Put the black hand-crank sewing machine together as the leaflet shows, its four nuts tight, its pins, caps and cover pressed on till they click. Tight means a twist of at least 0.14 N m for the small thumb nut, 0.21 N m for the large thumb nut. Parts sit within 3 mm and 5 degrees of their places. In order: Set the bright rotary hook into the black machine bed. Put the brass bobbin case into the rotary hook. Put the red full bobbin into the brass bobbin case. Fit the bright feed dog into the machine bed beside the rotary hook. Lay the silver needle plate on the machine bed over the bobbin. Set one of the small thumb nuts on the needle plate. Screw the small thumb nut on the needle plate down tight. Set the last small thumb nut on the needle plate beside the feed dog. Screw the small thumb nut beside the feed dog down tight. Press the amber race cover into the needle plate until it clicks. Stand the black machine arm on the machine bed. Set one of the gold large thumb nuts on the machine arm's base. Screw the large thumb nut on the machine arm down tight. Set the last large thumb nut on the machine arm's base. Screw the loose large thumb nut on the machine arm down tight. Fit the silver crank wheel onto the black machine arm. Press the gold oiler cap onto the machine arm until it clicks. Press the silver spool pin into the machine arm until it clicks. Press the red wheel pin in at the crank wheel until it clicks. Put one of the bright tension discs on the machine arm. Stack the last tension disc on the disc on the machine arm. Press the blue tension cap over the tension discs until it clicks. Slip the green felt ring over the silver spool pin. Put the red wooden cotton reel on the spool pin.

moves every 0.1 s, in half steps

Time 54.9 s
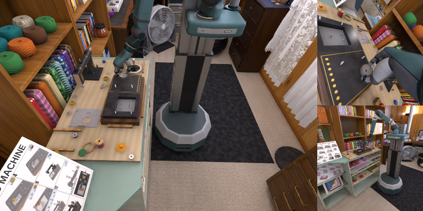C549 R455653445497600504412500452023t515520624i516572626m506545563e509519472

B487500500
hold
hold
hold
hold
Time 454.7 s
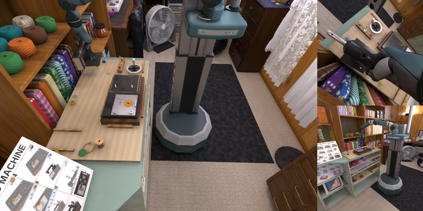C549 R396629467441581502581559498000t516543620i523556622m506548622e490549480

R559492466500504498500
R565490462500506498500t504525487i497482492m499494497
R569492460500506498500
R567494462
R567494462500504498500
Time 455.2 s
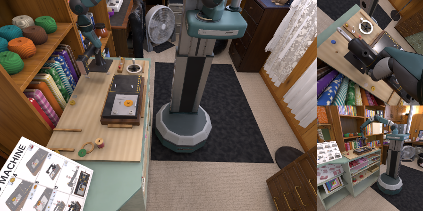C549 R413629456440580504580560494000t516544620i517557622m505547622e498533475

R565494462500504500500
R567492460500504500500i502479492
R569492460500504498500
R567492460500504498500
R565494460t502524488m499494496
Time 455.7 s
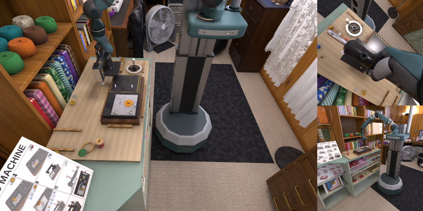C549 R429629446439579506579561491000t516544619i523557623m506548622e506523470

R565494460500502498500
R565494460500504500500
R567494460
R567496462500502498500
R563498464
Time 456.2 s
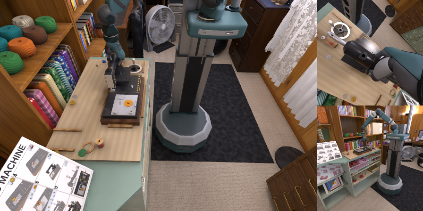C549 R444630435439579507578562489000t515544619i523557623m503548621e514516465

R555500468498500500500
R541506477
R528508487500500498500
R514504496
hold
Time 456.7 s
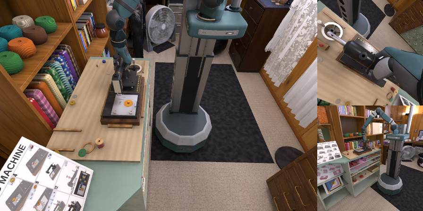C549 R451632431438578507577562488000t515544619i523557623m503548621e517515462

hold
hold
hold
hold
hold
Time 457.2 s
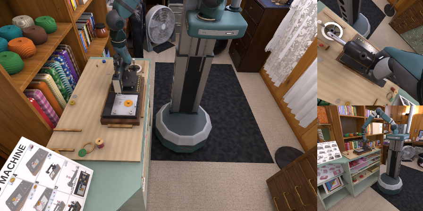C549 R451632431438578507577562488000t515544619i523557623m503548621e517515462

R508492502
hold
hold
R506492502
hold
hold
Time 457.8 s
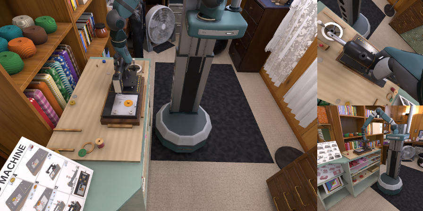C549 R451632431438578507577562488000t515544619i523557623m503548621e517515462

hold
Ri497479490m501494497
hold
hold
R504494504500502498500
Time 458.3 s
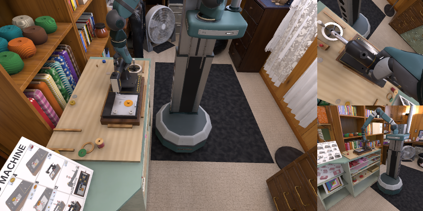C549 R451632431438578507577562488000t514544619i519556622m503547621e517515462

R502496504
R500500506500504498500
R502502504
hold
R506494502
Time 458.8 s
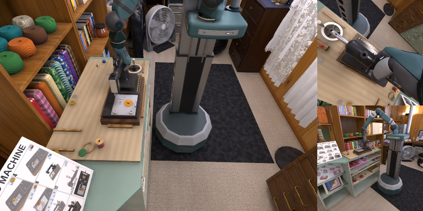C549 R450634431439578508577562487000t514544619i519556622m503547621e516516462

hold
hold
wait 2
Rt503523489
hold
hold
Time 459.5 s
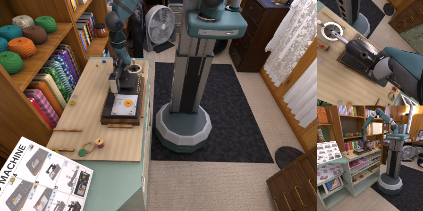C549 R450634432439578508577562487000t514544619i519556622m503547621e516516462

R506492502500498498500
R506492504500496498500
R506494504500494498500
R506494506
R506494506500496498500
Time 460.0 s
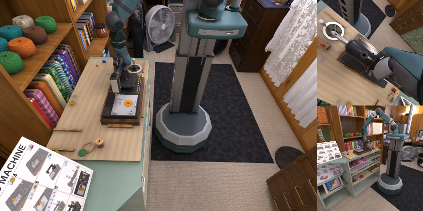C549 R450634432438579506578562489000t514544620i519556622m503547621e516516462

R506492504500496498500
R506492504500496498500
hold
R506494504500498498500
R506494502t502523488m502495498
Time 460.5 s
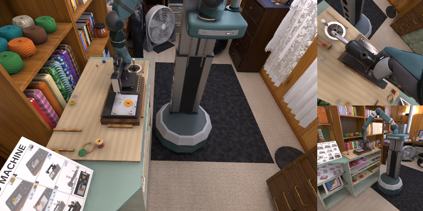C549 R450634433438578505578562491000t514544620i519556622m503547621e516515463

hold
hold
hold
hold
hold
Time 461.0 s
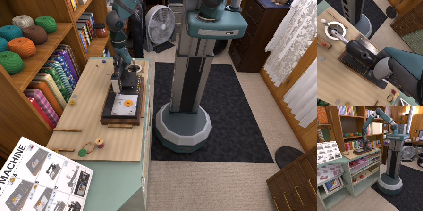C549 R450634433438579505578562492000t514544619i519556622m504548622e516516463

hold
hold
hold
R504492500
R504494500500498496500
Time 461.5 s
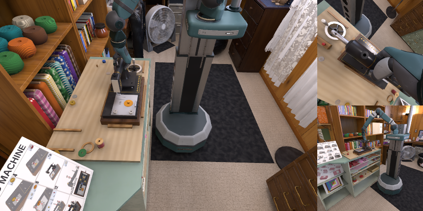C549 R450634433438579505578562492000t514544619i519556622m504548622e516516463

R504494498
R504494498500500498500
hold
hold
hold
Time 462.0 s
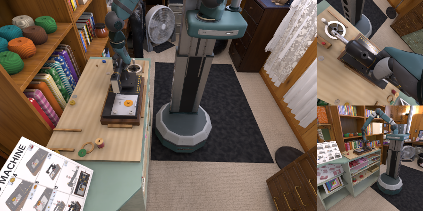C549 R450634432439579504578562492000t514544619i519556622m504548622e515516462

hold
hold
hold
Rt501522489m500493496
hold
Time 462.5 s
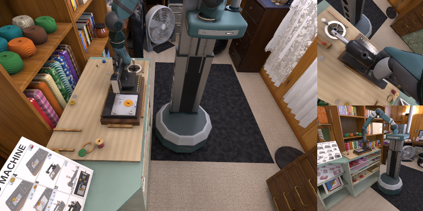C549 R450634432439579504578562492000t514544619i519556622m504548622e515516462

hold
R506494500500498496500
R506496500i501479491m502495497
R506498500
R506498500
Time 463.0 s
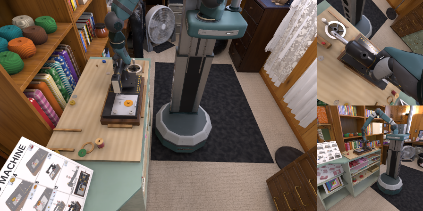C549 R450635432439579504579561493000t513545619i520556622m503548622e515517462

R506500502
R504504502
R504506502
R504494502
Ri500482492m501494497
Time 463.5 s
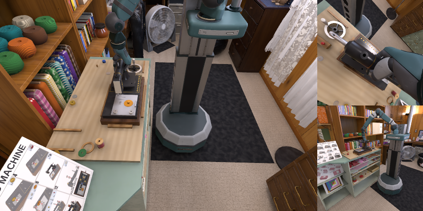C549 R450635432439579504579561493000t513545619i520555622m504548622e515517462

R502494500
hold
Ri502480491m501494496
Ri502479490
hold
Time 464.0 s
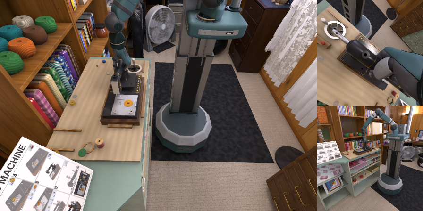C549 R450635432439579504579561493000t513545619i519555622m504548622e515517462

Ri500481492
Ri499483493
hold
R506492504500498498500i497484493
R506492504i499482492
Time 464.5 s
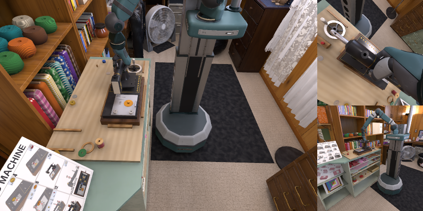C549 R450635432439579504579561492000t514545619i520555622m504548621e515517462

hold
Ri500481492
R506496500500500496500t501521489i501479491
R506498500500502496500
R506502502i499482492
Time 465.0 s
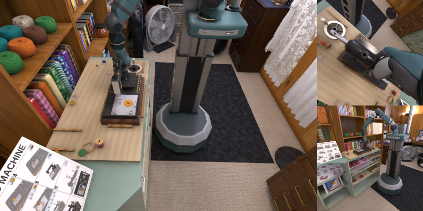C549 R450635432439579505579561492000t514545619i522555622m504547621e515517462

R506504502500502498500i498484493
R506506502
R506504502i499481492
R508504504i497484494
R508504504
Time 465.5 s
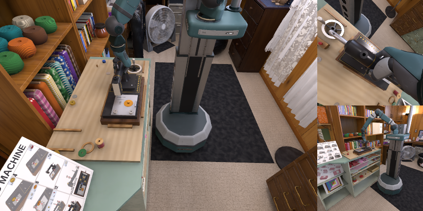C549 R450638431439579506579561491000t515545619i524555622m504547621e514519461

R506504504
R506504504
R506504504
R506502504
hold
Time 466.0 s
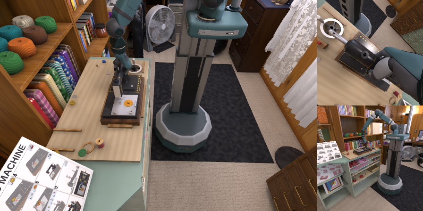C549 R450640431439579506578561491000t514545619i523556623m504547621e513520460

hold
hold
Ri496483492
hold
Rt500520490i498481492
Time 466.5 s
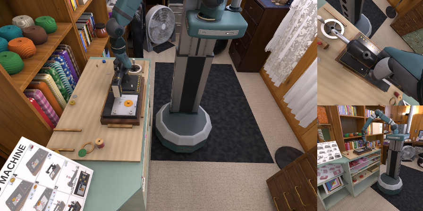C549 R450640432439579506579561491000t513545619i517555622m504547621e513520461

R504498502i503479490
hold
Rt500521490i499482492
R504498504500498496500
hold
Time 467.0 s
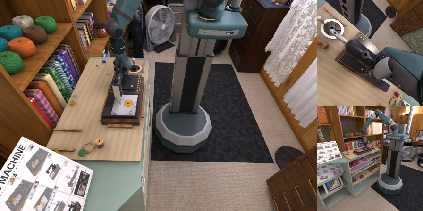C549 R450640431440579506579561491000t514545619i521554622m504547621e513520460

hold
R504498504500500498500
hold
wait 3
R504498504500500498500
hold
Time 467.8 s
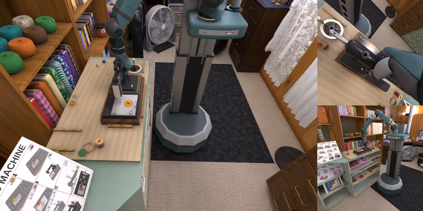C549 R450640431440579507579561490000t514545619i521554622m504547621e513520460

hold
R504498504500500498500
hold
hold
R504498504500500498500
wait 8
R504494502
hold
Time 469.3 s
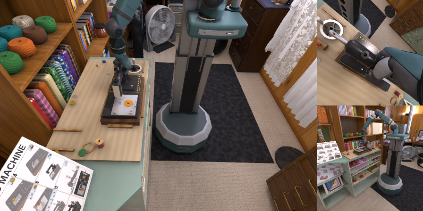C549 R450640431440580507579561490000t514545619i521554622m504547621e513520460

hold
hold
R506492502
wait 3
Rt500519489i499484493m500496498
R504500502500500500500t500509495i500492497m500499499
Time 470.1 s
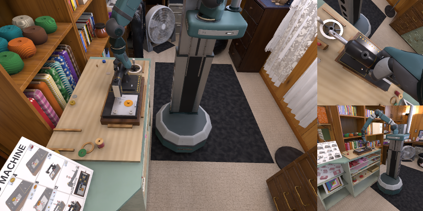C549 R450640431440579507579561490000t514545619i521555622m504547621e513520460

Rt501498499i500501500m499501500
Rt501496500i501503500m500504500
Rt501495501i500504501m499506501
Rt500484503i500514502m498519503
Rt500466504i500531502m498531503
